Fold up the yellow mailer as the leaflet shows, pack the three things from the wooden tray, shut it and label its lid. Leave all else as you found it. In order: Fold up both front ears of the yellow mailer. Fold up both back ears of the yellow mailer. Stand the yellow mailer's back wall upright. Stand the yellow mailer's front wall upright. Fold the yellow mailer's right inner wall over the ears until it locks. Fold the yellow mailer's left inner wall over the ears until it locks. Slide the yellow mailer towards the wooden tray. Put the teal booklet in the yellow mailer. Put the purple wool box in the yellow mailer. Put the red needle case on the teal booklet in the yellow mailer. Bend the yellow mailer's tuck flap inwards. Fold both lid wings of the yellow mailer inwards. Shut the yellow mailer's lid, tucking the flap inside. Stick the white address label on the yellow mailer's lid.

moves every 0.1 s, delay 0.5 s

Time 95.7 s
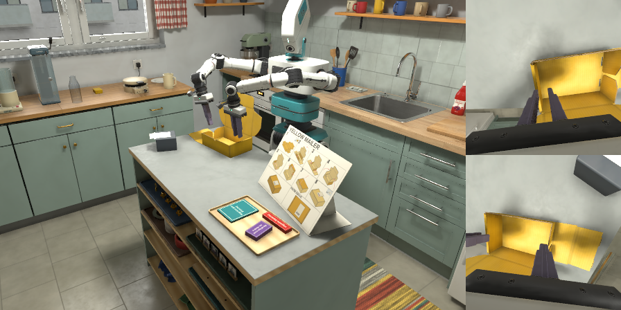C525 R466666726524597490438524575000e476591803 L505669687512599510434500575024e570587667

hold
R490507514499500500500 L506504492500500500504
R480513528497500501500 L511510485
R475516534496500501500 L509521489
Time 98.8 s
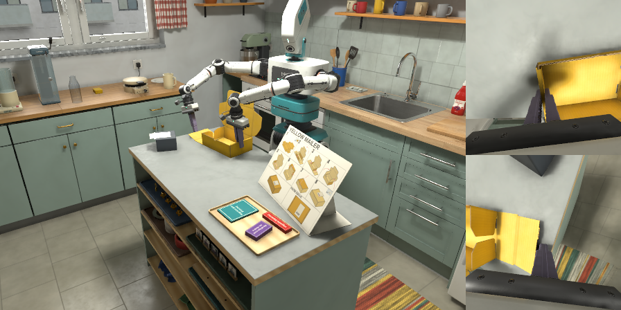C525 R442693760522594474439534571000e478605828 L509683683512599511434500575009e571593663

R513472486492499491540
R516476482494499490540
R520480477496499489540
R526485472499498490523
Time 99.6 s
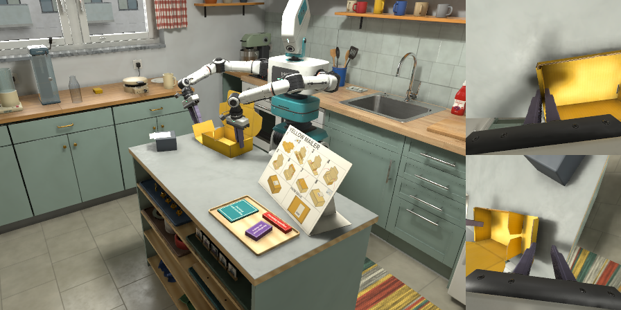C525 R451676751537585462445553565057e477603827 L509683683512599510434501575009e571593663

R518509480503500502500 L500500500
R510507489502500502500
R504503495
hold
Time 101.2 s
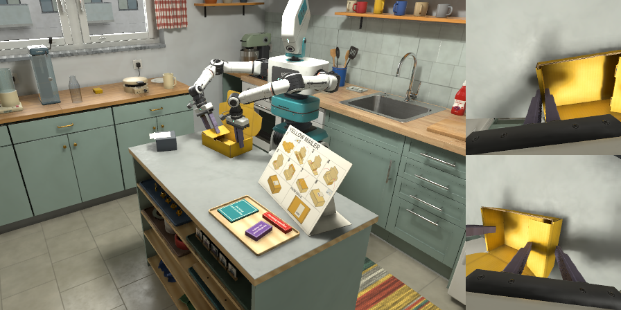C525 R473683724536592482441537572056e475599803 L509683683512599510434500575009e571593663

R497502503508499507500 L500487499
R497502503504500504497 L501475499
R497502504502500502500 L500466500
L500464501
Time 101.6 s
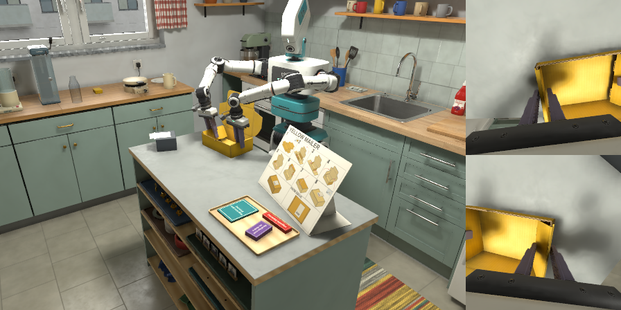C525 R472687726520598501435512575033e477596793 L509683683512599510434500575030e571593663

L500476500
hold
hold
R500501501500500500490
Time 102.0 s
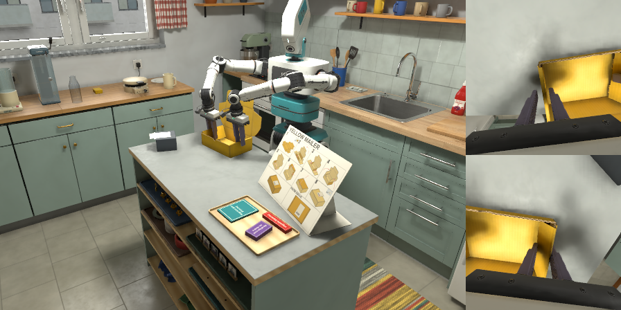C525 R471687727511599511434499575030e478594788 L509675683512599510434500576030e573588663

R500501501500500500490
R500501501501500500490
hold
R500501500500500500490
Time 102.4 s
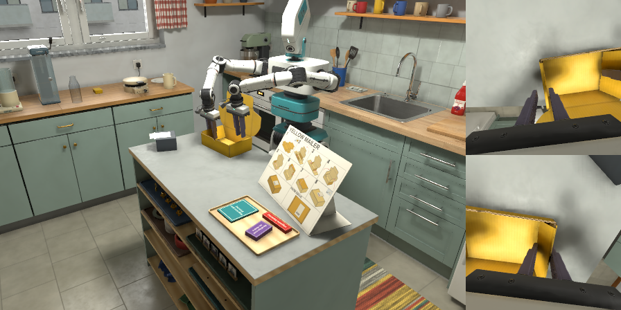C525 R470687727511599511434498575029e478594788 L509667683512599510434500575030e573585663

R500500500501500500490
R500500500501500501490
R500501500501500501490
R498501502501500501491
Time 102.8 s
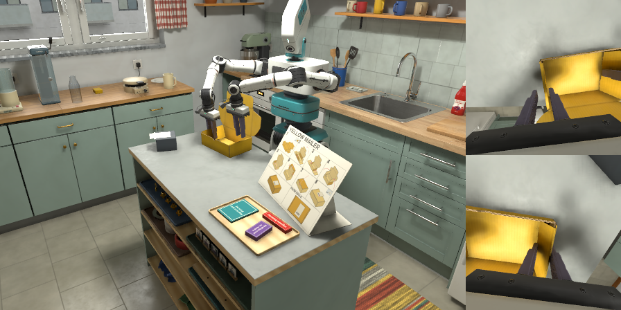C525 R470687728511599511434499575025e478594789 L509667683512599510434500575030e573585663

R498500502501500501491
R499500501501500501492
R499500500501500501492
R500500500501500501493
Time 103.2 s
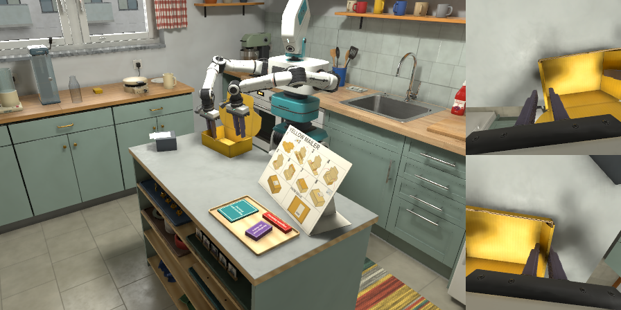C525 R470687728511599511434499575018e478594789 L509667683512599510434500575030e573585663

R500501500501500501493
hold
R500501500501500501493
R500500500501500501494
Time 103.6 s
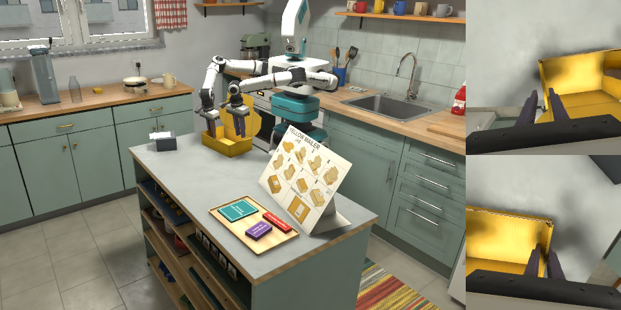C525 R470687728511599511434499575015e477594790 L509667683512599510434500575030e573585663

R500500500501500501494
R499500500501500501494
R499501501501500501495
hold
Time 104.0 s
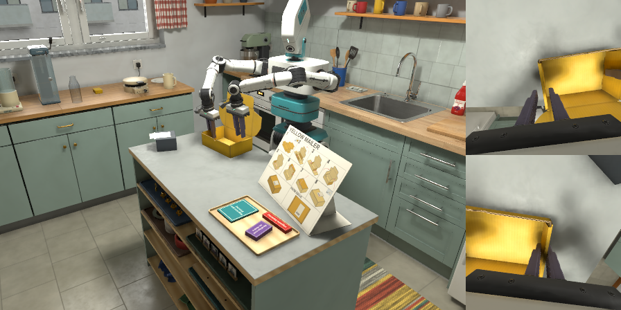C525 R470687728511599511434499575012e477594789 L509667683512599510434500575030e573585663

R500501500501500501495
R500500500501500501495
R500500500501500501495
hold
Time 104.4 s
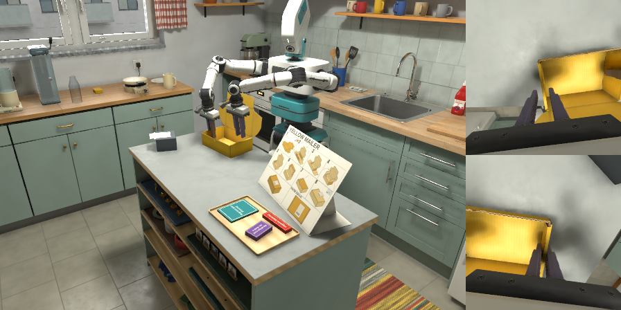C525 R470687728511599511434499575010e477594789 L509667683512599510434500575030e573585663

hold
hold
hold
hold
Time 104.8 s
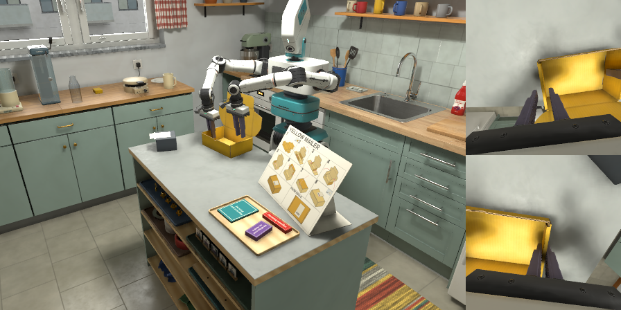C525 R470687728511599511435499576009e477594790 L509667683512599510434500575030e573585663

R500500500500500500500 L486502508506498509487
R500500501500500499500 L472504516513495518478
L466505519516493522500
L465506520516493522473
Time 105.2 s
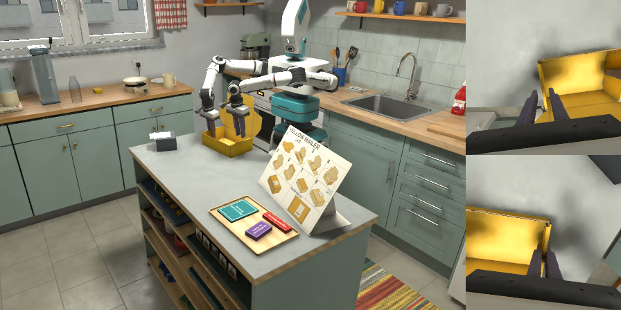C525 R470687728511599511435499576009e477594789 L509667683512599510434500575030e573585663

L463510524516493521500
L462514527516492519500
L463518528515492517500
L464521528514492515500
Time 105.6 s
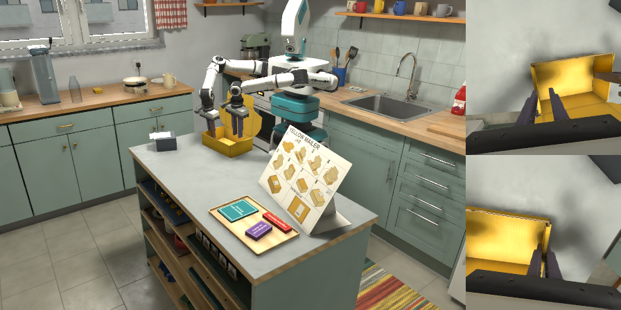C525 R470687728512599511435500576009e477594790 L501669687495597522433480571015e578589657

L464522529513492514500
L465522529513492514500
L468525528509495511500
L473526526505497506500
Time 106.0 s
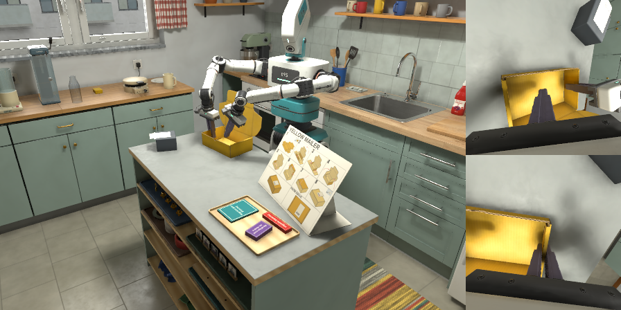C525 R470687728512599511434500576008e477594790 L486673698465584541436446555000e581601653

L480519522503498503500
L487511515
L493505507
L497502503
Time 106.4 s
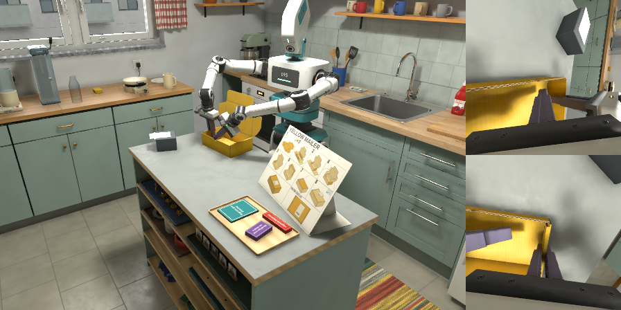C525 R470687728512599511434500576008e477594790 L471683710445566551444426536000e577619659

L499504500
L500507500
hold
L500504501
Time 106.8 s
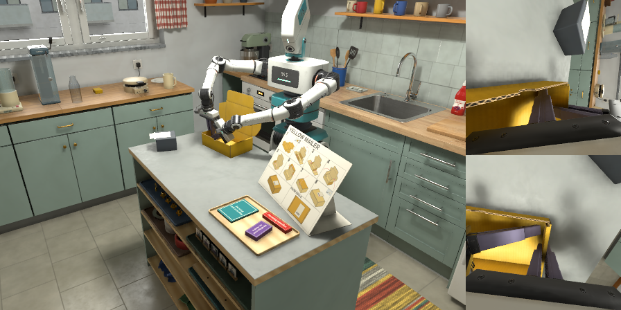C525 R470687728512599511434500576008e477594790 L463690718442562552446422533000e572625666

hold
hold
R500499499500500500516
hold
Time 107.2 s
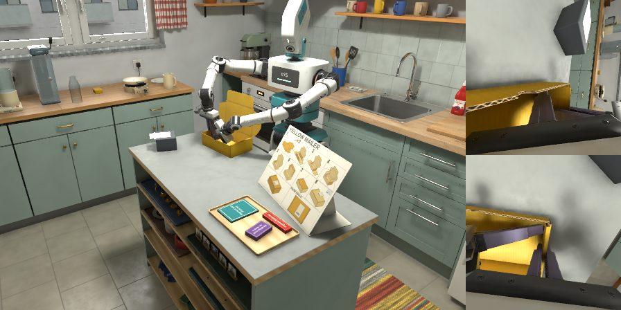C525 R470687728512599511435500576008e477594790 L463691718441562552447422532000e572626666

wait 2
R499491501
R498475502e501485505
R498464502e502479506
R499463502
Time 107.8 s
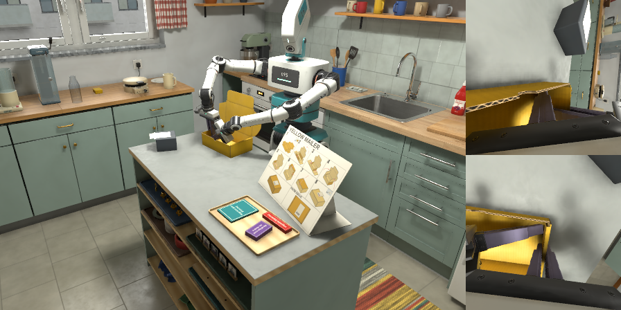C525 R470687728512599510435500576025e477594790 L463691718441562552447422532000e572626666

R503474497
R508490490
R508500489
R504502494
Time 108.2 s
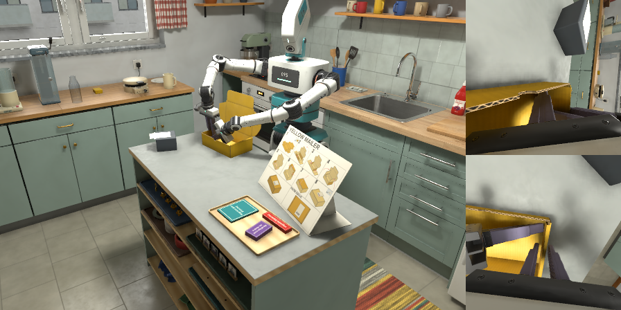C525 R469680728511599510435500576024e478589792 L463691718441562552447422532000e572626666

hold
hold
hold
hold
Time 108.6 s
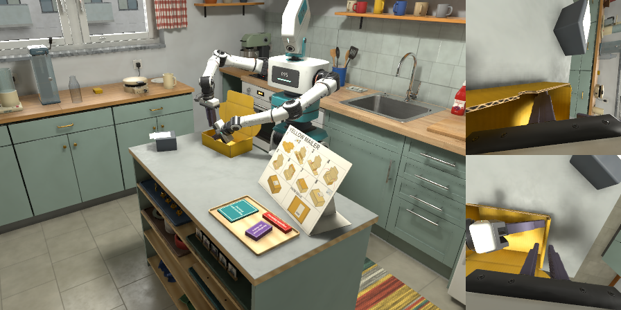C525 R472671726511599510435500576024e479586790 L463691718441562552447422532000e572626666

hold
R499501500
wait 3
R501503499
R501506498
R501508498
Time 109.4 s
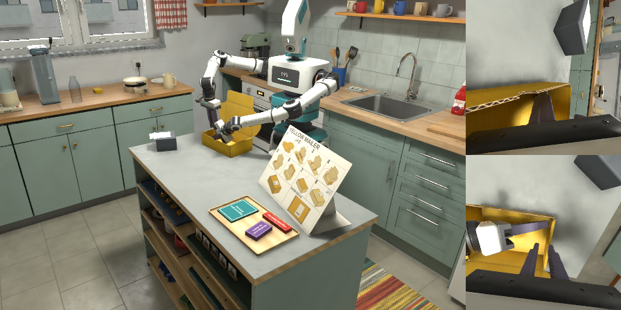C525 R472671725511599510435500576024e479586790 L463691718441562552447422532000e572626666

R500509499
R499509500
R499510500 L500503501
R499511500 L500500502
L499498502
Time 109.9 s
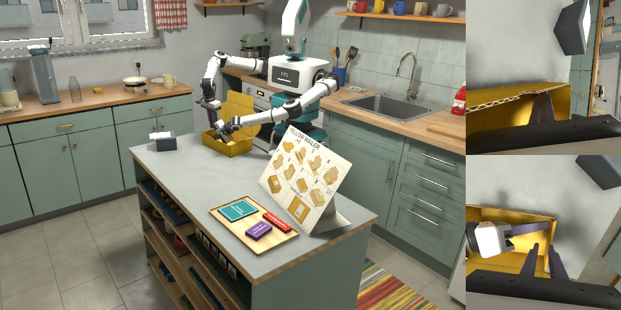C525 R473673725512599511435500576024e479587789 L463691718441562552447422532000e572626666

R499510501 L498498503
R499511501 L497499503
R499513501 L497499503
R499516501
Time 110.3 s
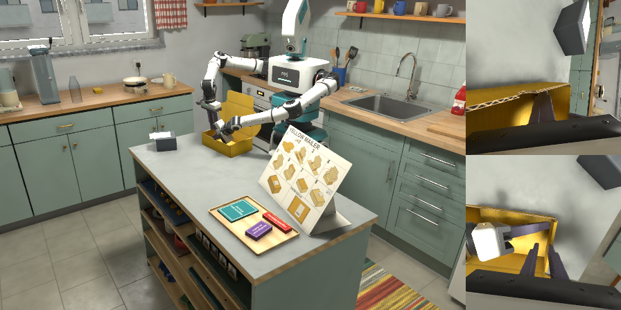C525 R473674725511599511435499576025e479588788 L463691718441562551447422533000e572626666

R499519501
R498521501
hold
hold
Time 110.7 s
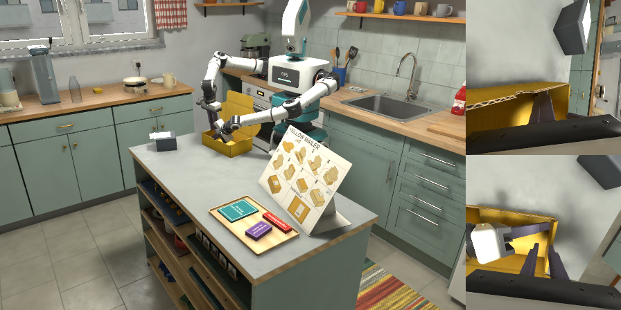C525 R473675725510599511435499576025e479588788 L463691718441563551446423533000e571626667

hold
hold
hold
L500498499
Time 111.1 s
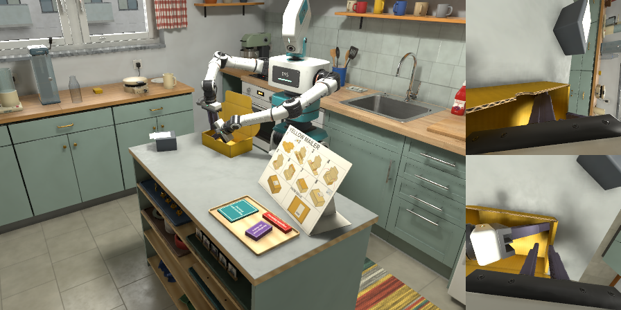C525 R473675725510599511435498576025e479588788 L463691718441563551446423533000e571625667

R498518501 L504494494
R499509501 L514485483499501499500
R499498501 L524476471497502497500
R499484501 L533473467493504492500
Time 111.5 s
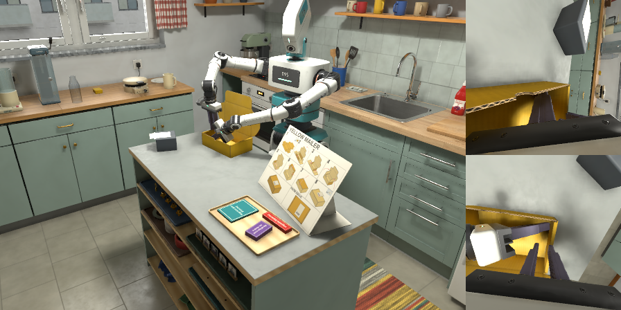C525 R473675725510599511435498576025e479588788 L463691718441563551446423533000e571625667

R499473500 L539473468488507487500
R500479500 L541474468485509484500
R500493501 L541476466485509483500
L542479465486509482500e504460500
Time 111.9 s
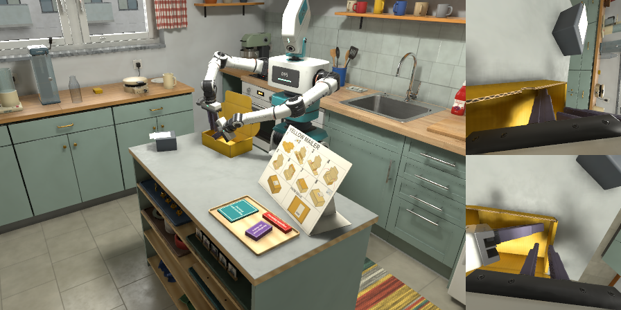C525 R473675725511599511435498576024e479588788 L469684712443565551445424535000e577619658

L543482464486509482500
L541487465487509483500
L537492467489508484500
L526496477493505488500
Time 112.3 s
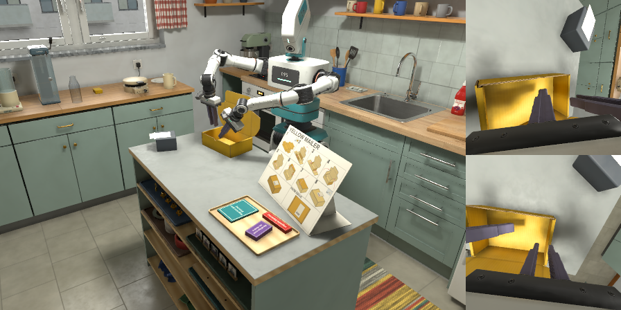C525 R472667725511599510435499576024e479585790 L486673698463583541437445555000e582600652

L514498488496502493500
L507499495
L503500497499501498500
hold
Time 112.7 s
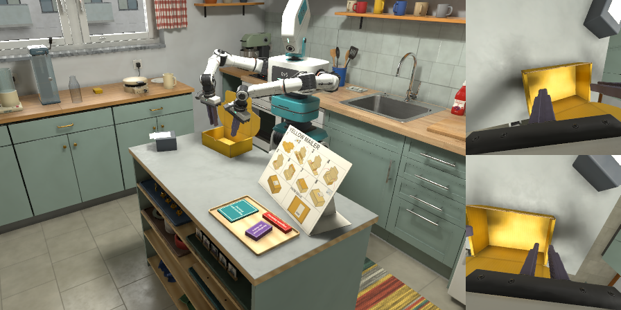C525 R472667725511599510435500576024e479584790 L503667683489596527435472570000e583588653

L500501500
hold
hold
R500478500 L500478500500500500510
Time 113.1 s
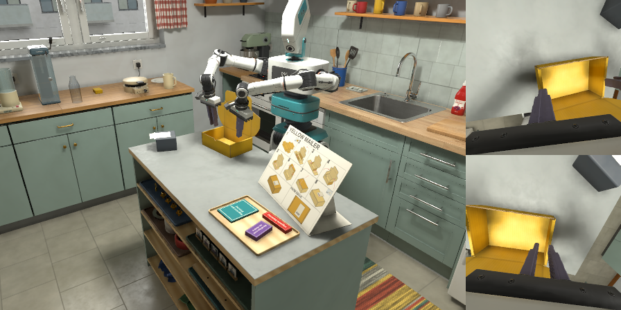C525 R472667725511599510435500576024e479584790 L507666679495597524435479573000e583587654

R500455500500500500503 L500455500500500500515
R500445500e508475502 L500445500
R501447500500500499504e509476500 L501448501500500500523
R500448500 L500449500
R500448500500500500500 L500449499499500500506
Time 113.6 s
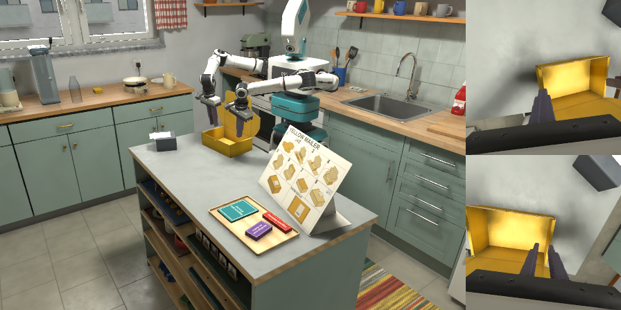C525 R472666725512599511435499576024e480583790 L507666679496597524435479573000e583585654

R503449496497500504500 L505449496495500502500
R508452492493500508500 L512452490490500505500
R513460487488501515500 L520460482483500509500
R516468482484502520500 L526469476477499512500e548465497
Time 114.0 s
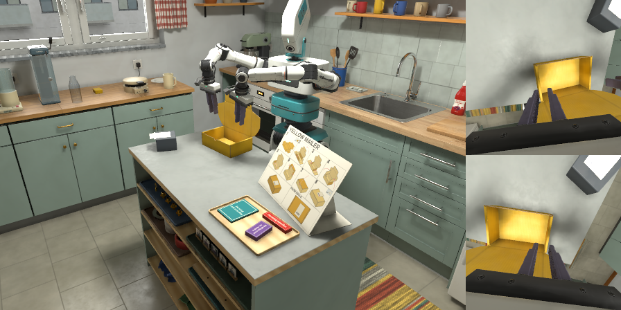C525 R472643725512599510435500576028e483573791 L507642679495597524435479573023e585575657

R518473479482502522500 L528474474474499513500
R518477480482501521500e514478522 L527478476475499512500
R511487487488500513500 L516487485485500507500
L505496495495500502500
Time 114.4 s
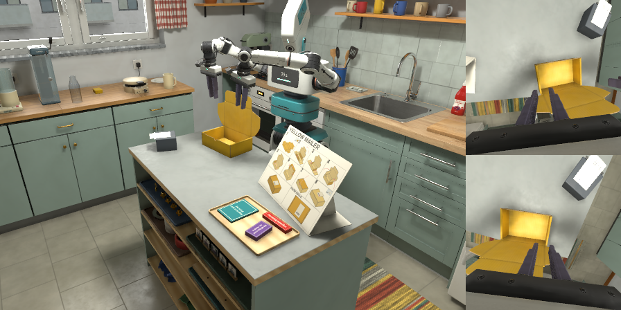C525 R474621722503600502435500576028e487563795 L510621676490599513436484575029e594563658

hold
hold
hold
B498500494
